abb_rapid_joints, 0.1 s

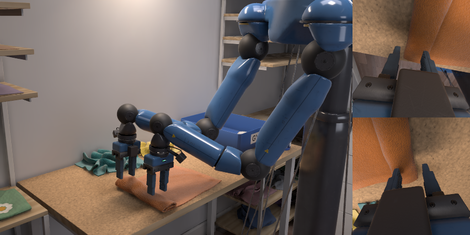R joints -5 24 88 2 -109 -116, 581 -165 70, 6 4 -100, 85 52 7, 44. L joints -31 20 94 -4 -112 -29, 491 -18 69, 6 3 -100, -85 -52 -7, 44. Torso joints 617. Base. Camera 702 1081 615, -23 -94 -26, -97 24 1
T_ROB_R: MoveAbsJ [-4.9,24.3,88.3,2.2,-109.1,-115.6], vmax, fine, tool0;
T_ROB_R: g_MoveTo 44.4;
T_ROB_L: MoveAbsJ [-31.2,20.3,94.3,-3.7,-112.4,-29.2], vmax, fine, tool0;
T_ROB_L: g_MoveTo 44.4;
Set_torso [616.7];
Set_base [0.0,0.0,0.0];

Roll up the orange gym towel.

T_ROB_R: MoveAbsJ [-5.6,25.8,85.7,0.4,-110.4,-115.4], vmax, fine, tool0;
T_ROB_L: MoveAbsJ [-30.0,21.3,92.6,-1.0,-113.4,-29.4], vmax, fine, tool0;
Set_base [0.1,0.1,0.0];
